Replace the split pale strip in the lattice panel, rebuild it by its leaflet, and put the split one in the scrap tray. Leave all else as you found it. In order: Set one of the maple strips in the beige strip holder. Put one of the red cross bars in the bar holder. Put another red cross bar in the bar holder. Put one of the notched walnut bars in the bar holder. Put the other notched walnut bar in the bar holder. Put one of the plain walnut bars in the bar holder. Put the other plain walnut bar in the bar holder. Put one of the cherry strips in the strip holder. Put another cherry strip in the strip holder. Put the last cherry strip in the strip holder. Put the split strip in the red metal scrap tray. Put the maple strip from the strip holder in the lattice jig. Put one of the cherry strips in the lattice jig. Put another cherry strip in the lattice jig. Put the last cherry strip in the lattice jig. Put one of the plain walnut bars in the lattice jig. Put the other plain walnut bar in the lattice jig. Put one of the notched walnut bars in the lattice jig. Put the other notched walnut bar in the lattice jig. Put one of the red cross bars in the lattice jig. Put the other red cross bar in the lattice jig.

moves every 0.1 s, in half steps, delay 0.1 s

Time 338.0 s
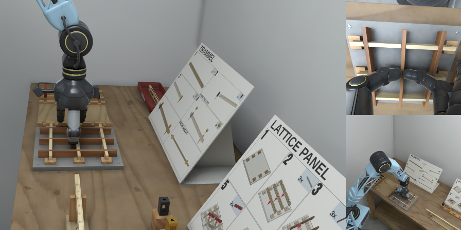C522 R446635527500600500476500597004t500483658i530618663m500511660r470618663e379471514

Rt500493500i500505496r500505496
Rt500494500i500505496m500505500r500506496
Rt500498500i500505496r500505496
hold
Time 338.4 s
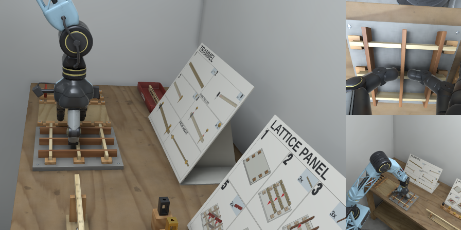C522 R446635527500600500476500597018t500477658i530622659m500518660r470623658e379471514

Rt500501500
Rt500502500
R500496500t500502500
R500486500
R501472504500502500500
R499460520500510500500
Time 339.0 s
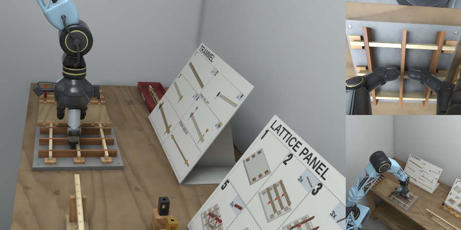C522 R446633527500600500476500597016t500479658i530624657m500518660r470624657e378471514

R501454540500518500500
R501468565498526502500
R502484579500532502500
R501498587500536500500
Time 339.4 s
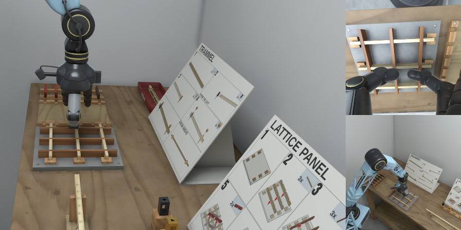C522 R446625536500600500489500599016t500479658i530624657m500518660r470624657e374467520

R501498587500536500500
R501498587500536500500
R501500587500536500500
R501500587500536500500
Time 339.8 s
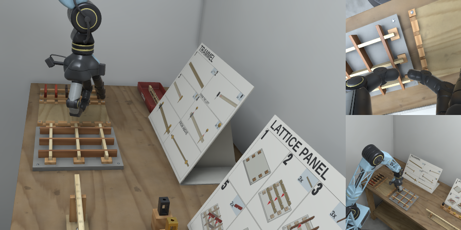C522 R446625557500600500519500598016t500479658i530624657m500518660r470624657e376466535

R501500587500536500500
R501500587502536500500
R501500587502536500500
R501500587500536500500
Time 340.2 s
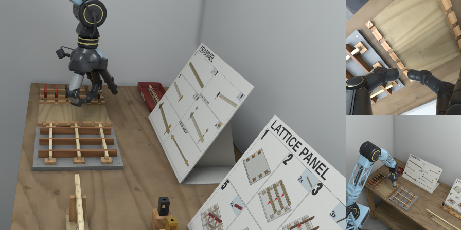C522 R446625575500600500545500589016t500479658i530624657m500518660r470624657e378467547

R501500587500536500500
R501500587500536498500
R501500585500534498500
R501500587502534500500
